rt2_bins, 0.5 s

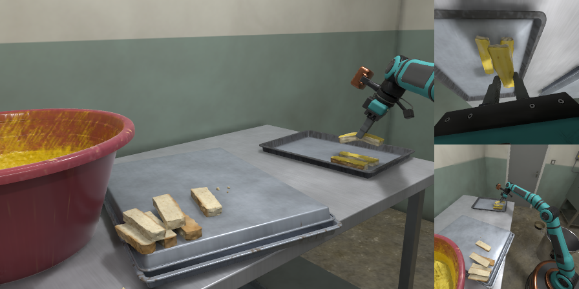R 1042 82 119, 21 42 -88, -89 45 1, 27. Camera -231 387 442, 95 12 -27, 12 -99 -3

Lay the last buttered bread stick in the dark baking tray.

0 187 97 83 128 128 91 193
